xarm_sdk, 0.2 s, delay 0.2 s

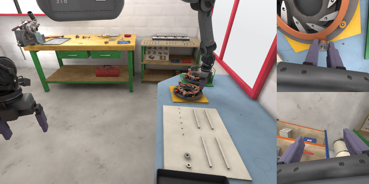R 308 -243 259, 0 0 -100, 0 100 0, 94. L -27 723 76, 0 0 -100, -64 77 0, 23. Base. Camera 753 -5 613, -82 25 -52, 30 95 -1
right.set_servo_cartesian([307.6, -242.9, 258.9, -180.0, 0.0, 180.0])
right.set_gripper_position(850)
left.set_servo_cartesian([-27.5, 723.5, 75.9, 179.9, 0.1, -140.0])
left.set_gripper_position(209)
base.move(0.0, 0.0, 0.0)

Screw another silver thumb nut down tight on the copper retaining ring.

right.set_servo_cartesian([307.5, -242.8, 258.9, -180.0, 0.0, 179.9])
left.set_servo_cartesian([-27.4, 723.3, 75.9, 179.9, 0.1, -187.3])
left.set_gripper_position(1)
base.move(-0.1, 0.0, 0.0)
